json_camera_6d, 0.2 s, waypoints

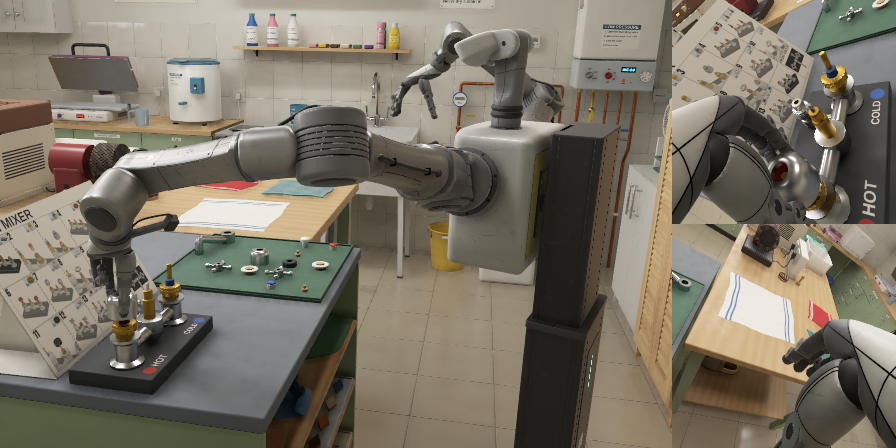R 227 -323 1905, -1 96 28, -86 -16 49, 104, tips 9 -10 133, 25 112 135, 7 113 135, -11 113 131. L -371 135 1128, -1 96 29, 48 25 -84, 43, tips 14 -22 134, 26 -81 135, 7 -81 135, -12 -47 60. Base. Camera 1464, 2 -96 -28
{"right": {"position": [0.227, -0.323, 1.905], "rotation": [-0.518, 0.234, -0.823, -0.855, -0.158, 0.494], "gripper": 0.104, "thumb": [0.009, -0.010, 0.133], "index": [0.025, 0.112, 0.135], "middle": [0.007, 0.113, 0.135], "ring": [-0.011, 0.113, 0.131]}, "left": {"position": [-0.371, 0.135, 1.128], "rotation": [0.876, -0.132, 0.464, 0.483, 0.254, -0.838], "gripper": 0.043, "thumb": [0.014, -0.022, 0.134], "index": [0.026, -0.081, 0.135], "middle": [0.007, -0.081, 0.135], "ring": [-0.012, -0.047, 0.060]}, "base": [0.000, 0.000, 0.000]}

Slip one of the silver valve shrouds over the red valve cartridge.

{"right": {"position": [0.227, -0.323, 1.905], "rotation": [-0.518, 0.233, -0.823, -0.855, -0.159, 0.493], "gripper": 0.104, "thumb": [0.009, -0.010, 0.133], "index": [0.025, 0.112, 0.135], "middle": [0.007, 0.113, 0.135], "ring": [-0.011, 0.113, 0.131]}, "left": {"position": [-0.371, 0.156, 1.134], "rotation": [0.876, -0.131, 0.465, 0.483, 0.254, -0.838], "gripper": 0.028, "thumb": [0.015, -0.043, 0.129], "index": [0.024, -0.070, 0.133], "middle": [0.007, -0.071, 0.132], "ring": [-0.012, -0.047, 0.060]}, "base": [0.000, 0.000, 0.000]}
